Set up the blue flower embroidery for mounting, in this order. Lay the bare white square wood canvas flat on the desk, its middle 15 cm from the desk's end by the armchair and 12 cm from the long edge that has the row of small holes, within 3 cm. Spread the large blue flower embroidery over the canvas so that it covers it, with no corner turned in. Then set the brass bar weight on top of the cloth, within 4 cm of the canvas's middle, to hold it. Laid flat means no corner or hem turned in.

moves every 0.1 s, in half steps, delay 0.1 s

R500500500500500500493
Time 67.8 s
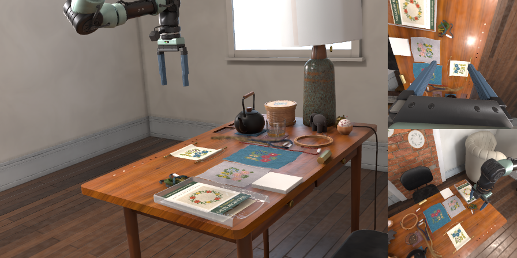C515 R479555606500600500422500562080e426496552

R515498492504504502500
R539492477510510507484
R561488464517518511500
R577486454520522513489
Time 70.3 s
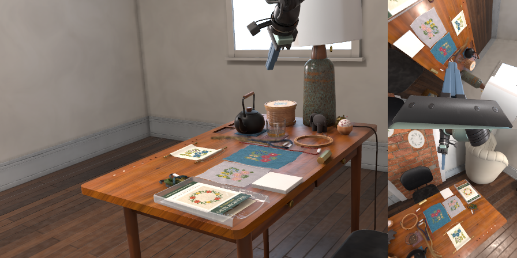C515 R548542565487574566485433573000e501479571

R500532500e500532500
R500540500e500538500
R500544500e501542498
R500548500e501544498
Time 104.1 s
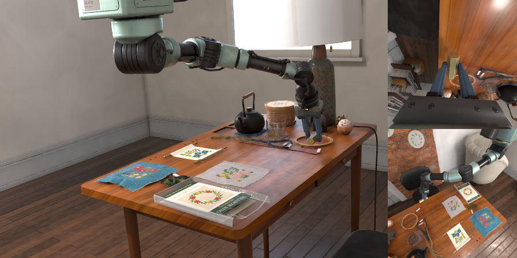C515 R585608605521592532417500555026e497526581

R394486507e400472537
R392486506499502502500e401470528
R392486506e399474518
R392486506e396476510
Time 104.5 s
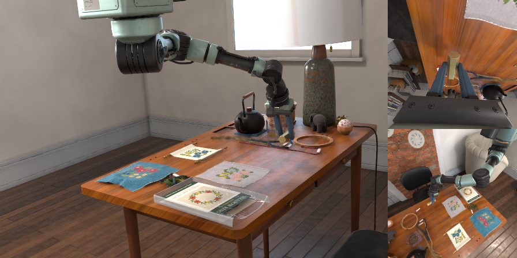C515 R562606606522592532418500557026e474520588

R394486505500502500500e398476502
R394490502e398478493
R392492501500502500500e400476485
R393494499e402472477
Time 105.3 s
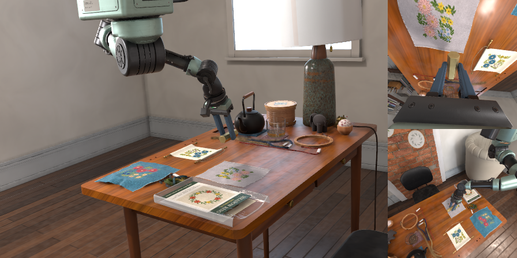C515 R514603607523592531419500559026e430511579

R393506490500502500500e422474442
R394508489e429476437
R395510487e433478433
R395512485500502500500e442476433
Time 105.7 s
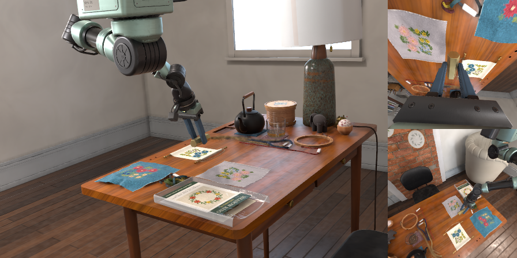C515 R490605605523592531420500560026e413505565

R395514485e441488425
R395514485e446498421
R395514485e453500420
R395514485499502502500e454512414
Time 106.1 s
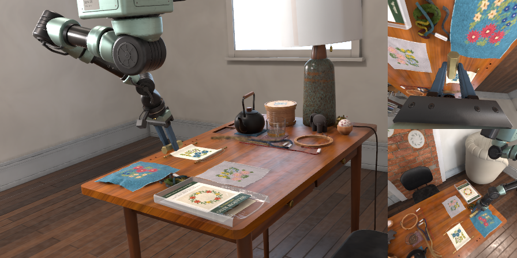C515 R467608602524592531420500561026e400504548

R398518484e464512421
R408524487502502501500e474514435
R437540491502502501500e481534459
R470552494e489550486
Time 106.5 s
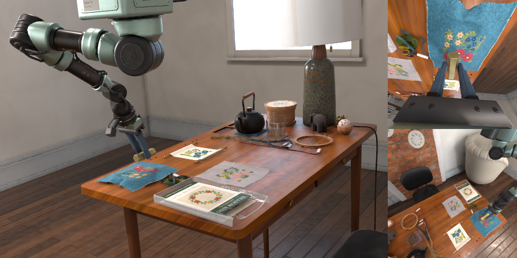C515 R446613599523592531421500561026e394509534

R489546499e496544500
R498532499
R500516500
hold
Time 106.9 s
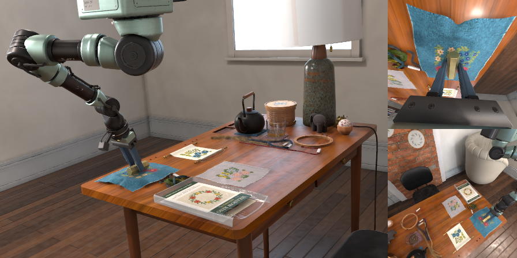C515 R444623599523592530421500562026e393516534

hold
R500500500498500499516
hold
hold
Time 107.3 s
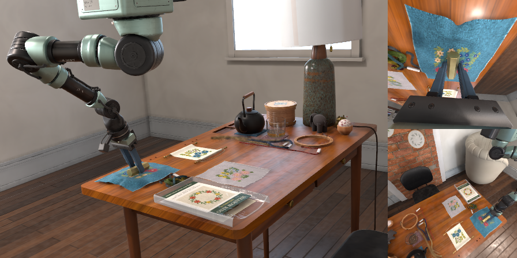C515 R444623599524592530421500562035e393515534

hold
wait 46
R500496500
R500474500
R502450501500500500504
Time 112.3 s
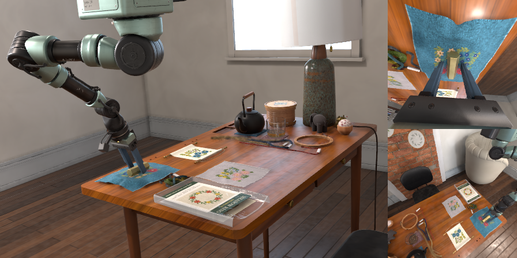C515 R444622599524592530421500562042e393513534

R504434504
R510424512500500500509
R515420519e505462487
R518420522500502500505e504474488
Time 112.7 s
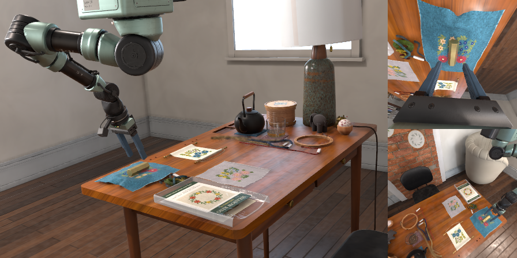C515 R445606601524592530421500562055e394503532

R517434520
R514452516e502484496
R509474509e498498495
R501492503e497504496
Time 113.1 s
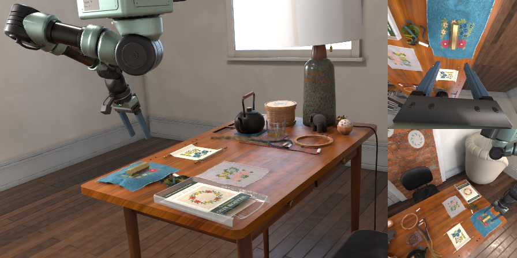C515 R448593605524592530422500562060e395499531

hold
hold
hold
hold
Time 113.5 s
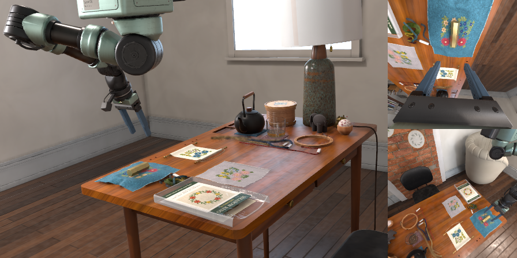C515 R448593605524592530422500562060e395500531

hold
hold
hold
hold
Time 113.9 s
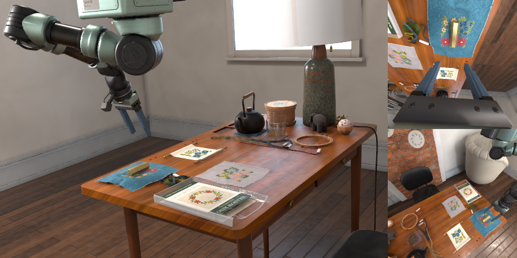C515 R448593605524592530422500562060e395500531

hold
hold
hold
hold
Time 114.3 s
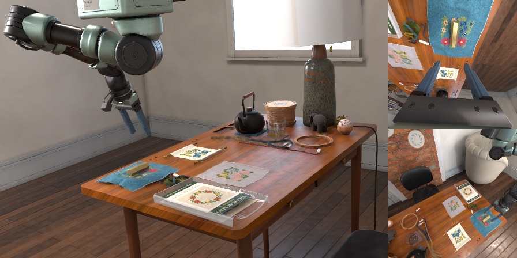C515 R448593605524592530422500562060e395500531

done
